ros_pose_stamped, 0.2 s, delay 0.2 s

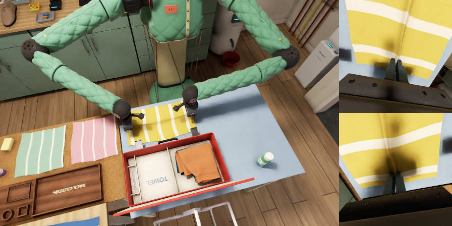R 609 -400 836, 0 1 -100, 100 1 0, 6. L 607 -56 835, 0 0 -100, -100 0 0, 5. Base. Camera 1119 -261 1836, -48 9 -87, 23 97 -3
right_pose: {position: {x: 0.6091, y: -0.4000, z: 0.8356}, orientation: {x: -0.705, y: -0.709, z: -0.002, w: 0.002}}
right_gripper: {position: 0.0059}
left_pose: {position: {x: 0.6073, y: -0.0559, z: 0.8354}, orientation: {x: -0.707, y: 0.707, z: 0.000, w: 0.002}}
left_gripper: {position: 0.0054}
base: {forward: 0.0000, left: 0.0000, turn_left: 0.000}

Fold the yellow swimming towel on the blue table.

right_pose: {position: {x: 0.6087, y: -0.4005, z: 0.8328}, orientation: {x: -0.705, y: -0.709, z: -0.001, w: 0.002}}
right_gripper: {position: 0.0071}
left_pose: {position: {x: 0.6070, y: -0.0552, z: 0.8330}, orientation: {x: -0.707, y: 0.707, z: 0.001, w: 0.003}}
left_gripper: {position: 0.0000}
base: {forward: -0.0001, left: 0.0001, turn_left: 0.000}
